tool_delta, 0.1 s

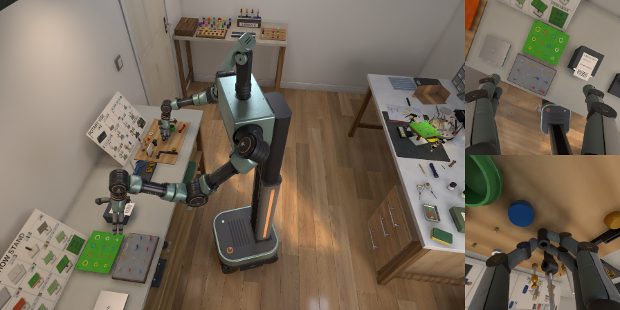R -468 1341 1345, -24 95 -19, 54 -3 -84, 11, tips 0 -15 145, 12 15 146, -12 12 146. L -483 1060 590, -29 96 -7, -24 0 97, 126, tips 0 75 145, 12 -74 147, -12 -74 147. Base. Camera 1384, 0 75 66, 100 0 0

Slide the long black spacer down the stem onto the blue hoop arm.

R490504481500500500489t500507497i500494498m500495498 B500500500
